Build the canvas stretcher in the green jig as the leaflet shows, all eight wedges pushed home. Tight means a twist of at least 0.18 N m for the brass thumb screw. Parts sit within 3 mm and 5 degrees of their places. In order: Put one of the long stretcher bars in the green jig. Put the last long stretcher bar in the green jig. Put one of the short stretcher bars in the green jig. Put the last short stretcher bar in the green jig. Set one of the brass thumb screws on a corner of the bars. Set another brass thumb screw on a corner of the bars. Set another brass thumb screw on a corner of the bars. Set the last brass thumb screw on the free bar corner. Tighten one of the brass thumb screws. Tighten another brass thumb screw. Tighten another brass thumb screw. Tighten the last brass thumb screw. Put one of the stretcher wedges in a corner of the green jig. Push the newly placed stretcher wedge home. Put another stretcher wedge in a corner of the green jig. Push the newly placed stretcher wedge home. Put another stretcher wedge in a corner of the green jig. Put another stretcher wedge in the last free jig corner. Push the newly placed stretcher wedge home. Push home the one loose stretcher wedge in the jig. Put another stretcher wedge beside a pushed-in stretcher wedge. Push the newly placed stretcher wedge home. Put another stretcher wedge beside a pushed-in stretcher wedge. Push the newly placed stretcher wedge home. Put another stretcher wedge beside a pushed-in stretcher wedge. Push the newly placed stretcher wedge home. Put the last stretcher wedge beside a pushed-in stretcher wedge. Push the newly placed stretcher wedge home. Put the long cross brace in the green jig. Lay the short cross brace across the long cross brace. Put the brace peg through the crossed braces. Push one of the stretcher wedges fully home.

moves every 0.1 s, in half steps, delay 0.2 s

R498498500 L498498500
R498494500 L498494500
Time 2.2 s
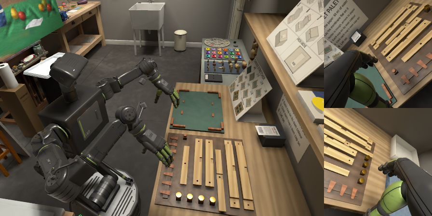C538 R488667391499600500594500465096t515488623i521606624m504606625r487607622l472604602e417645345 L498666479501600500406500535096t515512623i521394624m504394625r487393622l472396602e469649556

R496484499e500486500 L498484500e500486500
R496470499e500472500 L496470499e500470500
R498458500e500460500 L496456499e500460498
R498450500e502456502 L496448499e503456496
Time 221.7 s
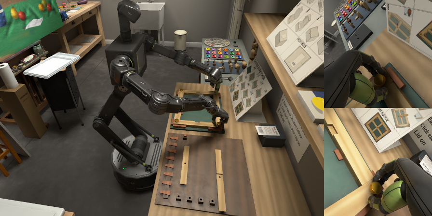C538 R577717493500600501592500539031t515524624i524570625m506570625r490540566l479539559e489646453 L592716582499600500465499406030t515475624i524430625m507429626r490460565l478460558e526661609

R498496502
Lt500501501i500501500m499504499r500500502l500501502
R498496502500504500500t500504500i500496500m500496500 L496498499500504500500t500497500i500505500m500501499
R498498502500510500500e506492503 L496498499500510500500t500496500r500500501
R498498502500512500500i500496500m500496500 L496498501500512500500t500495500i500501500m500501500
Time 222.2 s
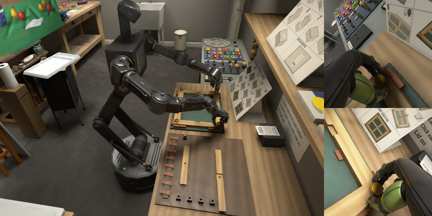C538 R577717494500600501593500538029t515525624i524569625m506569625r490540566l479539559e489646453 L592716582499600500464500407030t515475624i524431625m506429626r490460566l478461559e526661610

R498498502500514500500t500503500i500501500m500501500 L496498501500514500500m500501500
R496498499500514500500t500503500 L496498501500514500500t500497501i499500500
R496498499500514500500t500503500 L498498502500514500500t500499499i499503499m500502499
R498496502500514500500t500501500i500498500m500498500 L498498502500514500500t501493497i499507498m500505498r500500498l501499498e502496513
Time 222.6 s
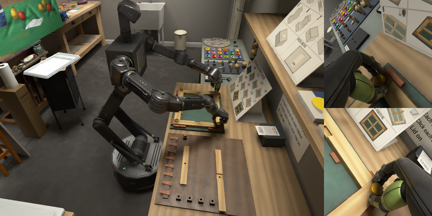C538 R577717494500600501596500528024t515529624i524568625m506568625r490540566l479539559e490645453 L591716582499600500455500411025t515470624i524431626m506429626r490460566l478461560e526662613

R499498504498514500500t501507498i499494499m500494498r500500499l500500499 L498498500500514500500t501486495i499511497m500509497r500500497
R497500504498532500500t501512496i499491498m500492497r500500497l501500497e504518509 L496496499500534500500t502483494i499512497m500510497r500500497l501499497
R497500504500560500500t501512496i499493498e503538515 L496496499498566500500t501485495r500500497
R497498504500582500500t502515495i499492498m500492498r500500497l501501497 L494496501498586500500r500500497l500500498
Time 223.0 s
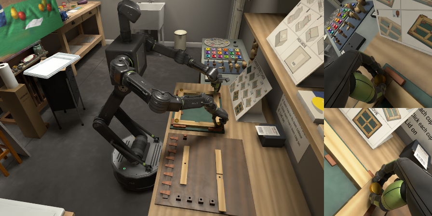C538 R577717494500600500599500513020t515531624i524566625m506566625r490540564l479539558e490646453 L592716583499600501441500419019t516466623i524433625m506431625r490460564l479460558e525662619

R499498504500598500500t502517495i499491498r500500497l501501498 L494498501500600500500m500509497r500500497l500500498e485490599
R502498502500608500500t503518494i499490497m499490497l500501498 L496498501500612500500r500500497l500500498
R502498502500610500500r500500497l500500498 L496498501498616502500t502485495r500500497l500499498
R502498502498606500500l500500498 L496498501498612502500e484470572
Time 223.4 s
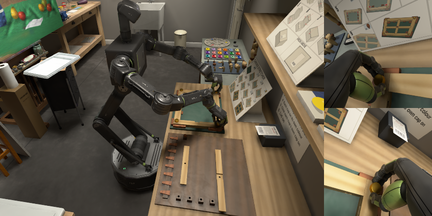C538 R578717494500600501584500447019t514531624i524565625m506566625r490540561l479540555e495652462 L591716583500600502402500479018t515466623i524435625m506431625r490460560l479460555e522661640

R500498500498592502500i498492498m500492497r500501497l500501498 L496496501498598500500r500499498l500499498
R500498500500578502500 L496498499498582500500
R500498498500570500500e535494584 L498498500500572500500
R498498498500550500500r500501499l500501499 L498496498500552498500r499499499l500499498
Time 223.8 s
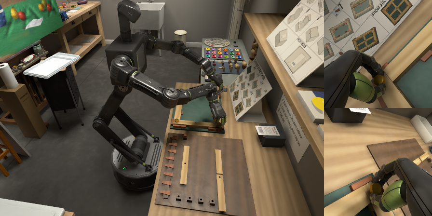C538 R578717494500600499531499405019t514531624i524565625m506565625r490541558l479541552e504656480 L591716584500600501414499550018t515466623i524435625m506432625r490459558l478459553e520656651

R498498498500522500500 L498496498498524498500
hold
Rr499501499 Lt503484494r500499499
Lt502485495i498508498
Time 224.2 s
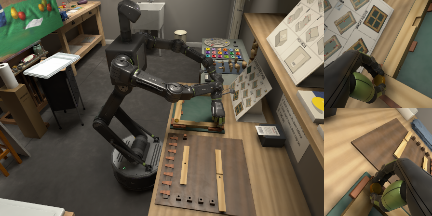C538 R579717494500600499509499400019t514531624i524565625m506565625r490542557l478542551e507655488 L591716584501600501428500569018t515466623i524436625m506432625r490458557l478458551e520655652

R498498500500496500500t502509498i499496499m500496499r500501500 L497496495500496500500t501493498i499504499m500504499
R498498500500488500500t500499500i500501500m500501500r501499500 L497496495500488500500t500501500i500499500m500499500r500501501
R498498500502468500500t500497500i500502500m500502500 L495498495502468500500t500502500i500498500m500498500
R496498499502444500500t500496500i500504500m500504500 L495498495502442502500t501502500i500497500m500497500
R494498497500428498500i500503500 L497498495500424500500
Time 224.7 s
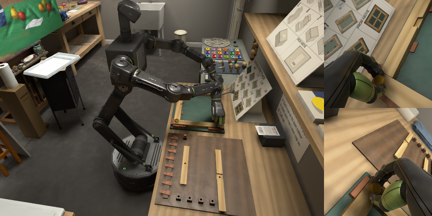C538 R579717494500600499516499401022t514530624i523567625m506567625r490542557l478542551e506655484 L591716584501600501423500564021t515468623i524435625m505431625r490459556l478458551e520655652

R494498497500418498500t500497500i500501500r500500501e465490420 L498498498500412498500
R494498499500408500500r500499504l500500503 L501498496500402500500t500501500
R496498499502404500500t501498500l500498505 L503496496502398500500
R496498497502404500500t501498501i500501500r499499507l500499503 L500498498502398500500
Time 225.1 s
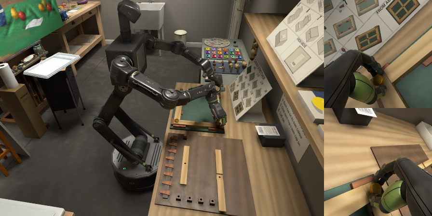C538 R578717494500600499566499425028t514526624i524569625m506570625r491541557l478542551e498653467 L591716583500600501401500511025t516470623i524432625m505428625r490459557l478458551e521659645

R496498497502406500500i500501500l501498505e463480448 L500498498502398500500
R496496497500408500500l501498503 L500498500502402500500
R498494498500420498500r500500502l501499503e487472475 L500498500502414500500
R498498498502432498500 L498498502502428500500
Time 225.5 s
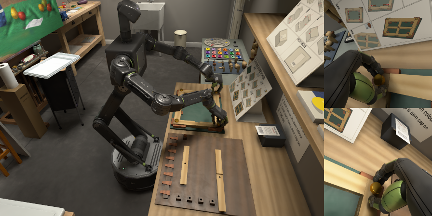C538 R577717494499600500599501487031t515524625i524570625m506570625r490540564l479540557e490649455 L592716582499600500420499440025t515470623i524432625m505428625r490459557l478458551e525663625

R500496498502440500500l500500501 L498498502502436500500
R498496500500458500500 L498498502500456500500
R500494502500482498500 L498498502500482500500
L495498503500496500500m500501499
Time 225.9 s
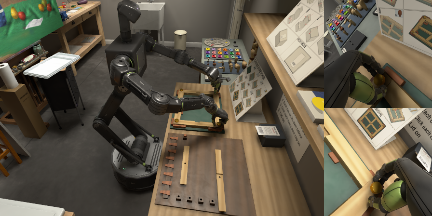C538 R577717493499600500594501535031t515524625i524570625m506570625r490540566l479539559e489647453 L592716582499600500461499408026t515470623i524432625m505428625r490459557l478458551e526661610

hold
Rt500503500i500498500m501498500 Lt500502501i499500500m501500500r500501504l501502504
R498498502500504500500t500506500i500495500m501495500 L498498502500504500500t500499501m501499501r500501509l501503509
R498498502500510500500t500506500m500495500 L498498502500510500500e505494507
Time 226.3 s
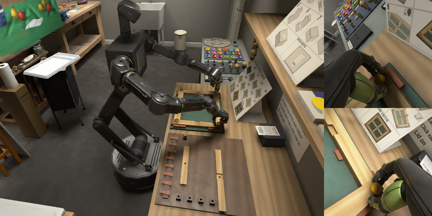C538 R577717494500600501592500539031t515524625i524570625m506570625r490540566l479539559e489647453 L592716582499600500465499406026t515470623i524431625m505428624r490459557l478458551e526661609

R498498502500514500500t500505500i501500500m500498500 L498498502500514500500t500497500m500499500
R496498501500514500500t500504499i500499500m500498499 L498496502500514500500t500498499i500502499m500502499l500500501
R496498501500514500500t501511496i499495498m500495497r500501498l500501498 L496498501500514500500t500492498i500506499m500506499r500499498l500500498
R498498502500514500500t502515494i498491497m499492496r500500497l501500497 L496498501500514500500t501485495i499509498m500509498r500500497
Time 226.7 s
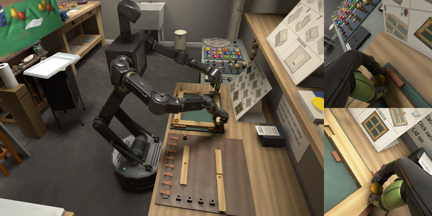C538 R578717494500600501595500532023t515530625i524568626m506567626r490540566l479539559e489647453 L592716582499600500458500409025t515469624i523431625m506427625r490460566l479461559e526661612

R498496502498514500500t502511496i499493498m499493497r500500497l501501497e509494506 L496498501500514500500t502484494i499510498m500509497r500500497l501500497
R498496502498514500500t502512496i499492498m500492498r500500497l501501498 L496498501500516500500t501484494i499510497m500509497r500500497
R498496502500534500500r500500497l500500498 L498498502498536500500t501485495r500500497l501499497
R497498504500562500500t502513496r500500497l500500498 L496496501498564500500t500486495r500500497
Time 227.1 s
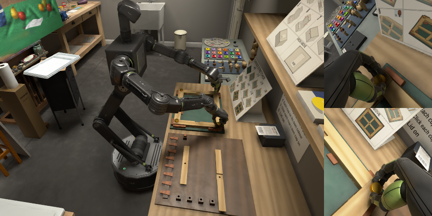C538 R577717494500600500598500522020t515532623i524567625m506566624r490540563l479540556e489646453 L591716582499600501449500414018t516465623i524433625m506430624r490460563l479461557e526662616

R497498504500580500500r500500497l500500498 L496496501500584500500i498509498r500500497l500500498
R499496504500596500500t501514496i498492498r500501497l500501498 L495498503500600500500r500499497l500500498e486492595
R501496504500606500500t502516495i498491498m499492497l500501498 L495498503498610500500
R504496503500610500500t502517495r500501498l500501498 L495498503498614500500
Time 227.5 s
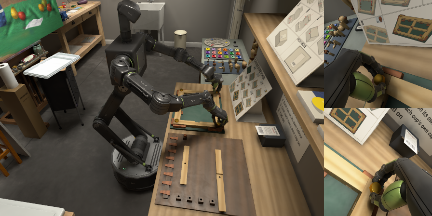C538 R577717494500600500597500474019t515532624i524566625m507565625r490540559l479540554e493649458 L591716583499600502414500450018t516465623i524434625m506430624r490460559l479460554e524662634

R502498502500606500500t503519494i499490498m499491497r500501498 L495498503500612500500r500499498l500499499e486466571
R500498502498592500500m500492497l500501499 L498498502500596500500
R500498500500576502500i499491497r500501499 L498498502498580500500
R502498498500568500500r499502499 L498498500498572500500r499499499l500499499
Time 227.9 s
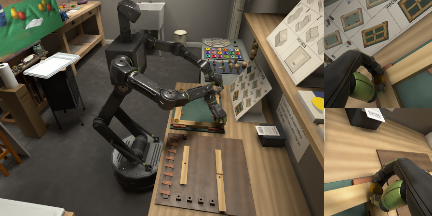C538 R578717494501600500550499414019t514531624i524565625m506565625r490541557l478541551e503654476 L591716584500600502405499530018t516465623i524434625m506430624r490459557l479460552e520656650

R500498500500552500500 L498498498500554500500
R498498500500526500500 L498496498500526500500
hold
hold
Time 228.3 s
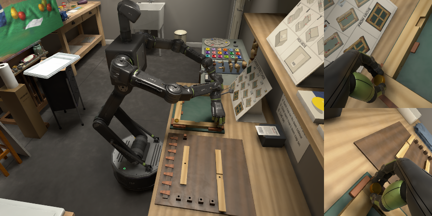C538 R579717494500600499509499400019t514532624i524565625m506565625r490543556l478542551e507655488 L591716584500600502427499568018t516466623i523435625m506431624r490458556l478458551e520654652

R498496498502490500500t503514496i498493498m500493498 L497498495500492500500t501488496i499505499m500505499
R498496500502480500500t501505499i499498500m500498500 L497498495500482500500t500496499i500502500m500502500
R498498500500458500500t500499500i500501500m500501500e484494454 L497498495500458500500t500501500i500499500m500499500
R498498500500438500500t499497500i501503500m500503500 L497498495500434500500t501502500i500497500m500497500
